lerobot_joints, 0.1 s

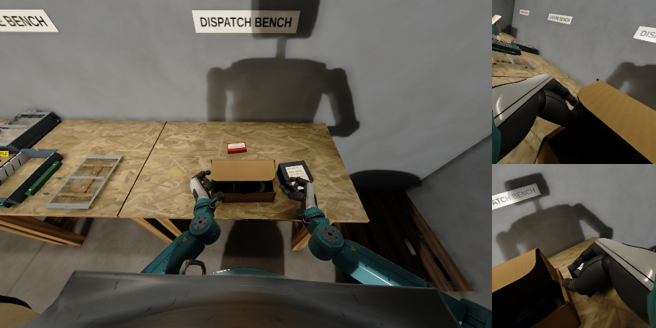R joints 3 40 -52 117 -50 -49 152, 416 -128 138, 63 65 -42, 75 -65 12, 10, tips 16 29 124, 15 64 125, 7 44 71. L joints -5 14 -38 106 -65 -58 149, 452 144 130, 86 -34 -38, -41 -91 -11, 0, tips 18 -40 123, 19 -53 123, 6 -45 62. Torso joints 491. Base. Head 2 51. Camera 97 3 642, 63 3 -78, 4 -100 0
{"right_j1.pos": 2.5, "right_j2.pos": 39.6, "right_j3.pos": -52.1, "right_j4.pos": 117.1, "right_j5.pos": -49.9, "right_j6.pos": -49.2, "right_j7.pos": 152.1, "right_grip.pos": 10, "right_thumb_x.pos": 15.5, "right_thumb_y.pos": 29.1, "right_thumb_z.pos": 124.4, "right_index_x.pos": 15.5, "right_index_y.pos": 64.3, "right_index_z.pos": 125.4, "right_middle_x.pos": 6.6, "right_middle_y.pos": 43.9, "right_middle_z.pos": 71.2, "left_j1.pos": -4.8, "left_j2.pos": 13.6, "left_j3.pos": -37.5, "left_j4.pos": 106.1, "left_j5.pos": -64.9, "left_j6.pos": -57.7, "left_j7.pos": 148.9, "left_grip.pos": 0, "left_thumb_x.pos": 18.2, "left_thumb_y.pos": -39.5, "left_thumb_z.pos": 123.1, "left_index_x.pos": 19.2, "left_index_y.pos": -53.2, "left_index_z.pos": 123.5, "left_middle_x.pos": 6.4, "left_middle_y.pos": -44.9, "left_middle_z.pos": 62.2, "t1.pos": 491.2, "forward.pos": 0.0, "left.pos": 0.0, "turn_left.pos": 0.0, "pan.pos": 2.4, "tilt.pos": 51.3}

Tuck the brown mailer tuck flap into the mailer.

{"right_j1.pos": 9.8, "right_j2.pos": 45.5, "right_j3.pos": -52.5, "right_j4.pos": 114.9, "right_j5.pos": -39.6, "right_j6.pos": -39.7, "right_j7.pos": 147.5, "right_grip.pos": 10, "right_thumb_x.pos": 15.6, "right_thumb_y.pos": 29.1, "right_thumb_z.pos": 124.5, "right_index_x.pos": 15.3, "right_index_y.pos": 64.4, "right_index_z.pos": 125.3, "right_middle_x.pos": 6.6, "right_middle_y.pos": 43.5, "right_middle_z.pos": 73.3, "left_j1.pos": -4.7, "left_j2.pos": 14.0, "left_j3.pos": -37.4, "left_j4.pos": 105.9, "left_j5.pos": -63.6, "left_j6.pos": -57.2, "left_j7.pos": 148.1, "left_grip.pos": 0, "left_thumb_x.pos": 16.3, "left_thumb_y.pos": -61.4, "left_thumb_z.pos": 113.1, "left_index_x.pos": 20.4, "left_index_y.pos": -35.0, "left_index_z.pos": 114.4, "left_middle_x.pos": 6.3, "left_middle_y.pos": -44.9, "left_middle_z.pos": 62.2, "t1.pos": 491.1, "forward.pos": 0.0, "left.pos": 0.0, "turn_left.pos": 0.0, "pan.pos": 2.4, "tilt.pos": 51.3}
